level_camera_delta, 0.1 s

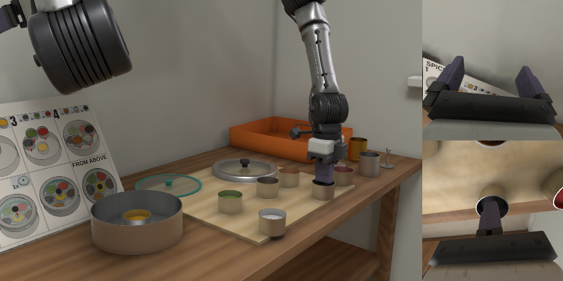R 282 366 1047, 0 100 0, 65 0 76, 0. L -389 -11 932, -84 27 47, 46 -12 88, 94. Base. Camera 429, 0 25 97, 100 0 0

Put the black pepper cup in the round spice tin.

R500510500500500500519 L500500500 B500500500
